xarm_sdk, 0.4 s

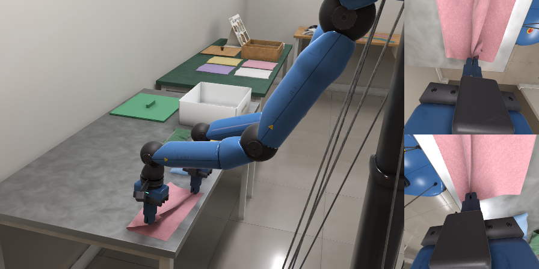R 494 -121 821, 7 0 -100, 98 -16 7, 2. L 556 157 856, 7 -2 -100, -98 16 -7, 2. Base. Camera 117 1211 1612, 24 -89 -38, -96 -28 4
right.set_servo_cartesian([493.5, -121.1, 820.8, 175.7, -0.4, 80.6])
right.set_gripper_position(18)
left.set_servo_cartesian([555.8, 156.6, 855.9, -176.1, -0.3, -99.3])
left.set_gripper_position(21)
base.move(0.0, 0.0, 0.0)

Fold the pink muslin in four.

right.set_servo_cartesian([492.3, -123.4, 819.7, 175.9, 0.1, 80.5])
right.set_gripper_position(0)
left.set_servo_cartesian([553.2, 167.2, 854.4, -175.8, 0.2, -98.7])
left.set_gripper_position(10)
base.move(-0.1, 0.1, 0.0)
